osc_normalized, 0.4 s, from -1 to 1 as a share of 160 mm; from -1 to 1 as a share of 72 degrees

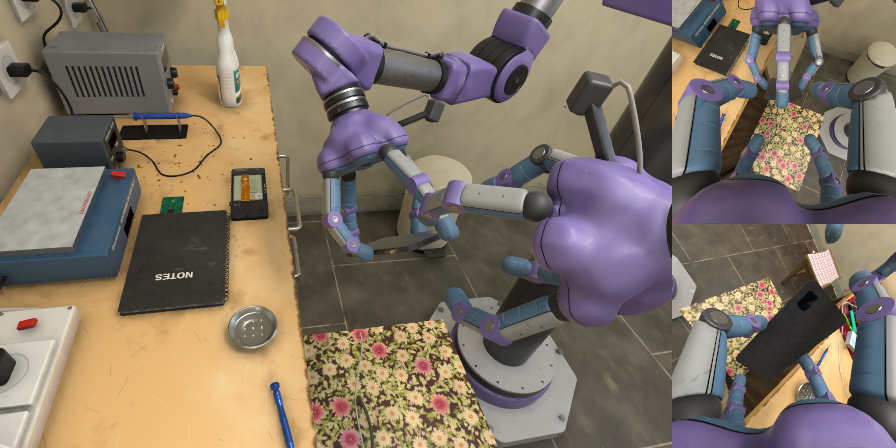R 605 -57 880, 2 74 -67, 100 -2 1, 70, tips 0 -45 179, 116 0 177, 0 45 178, -116 0 177. L 603 59 979, 0 -72 -69, -71 -49 51, 105, tips 0 62 179, 62 0 179, 0 -62 179, -62 0 179. Camera 903 209 1264, -44 -58 -68, -84 54 8

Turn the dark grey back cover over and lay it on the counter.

[-0.075, -0.484, 0.056, -0.086, 0.021, -0.035, 0.44, 0.000, 0.000, 0.000, 0.000, 0.000, 0.000, 0.000, 0.000, 0.000, 0.000, 0.000, 0.000, -0.088, 0.125, -0.024, -0.114, 0.000, 0.003, -0.08, 0.000, 0.000, 0.000, 0.000, 0.000, 0.000, 0.000, 0.000, 0.000, 0.000, 0.000, 0.000]
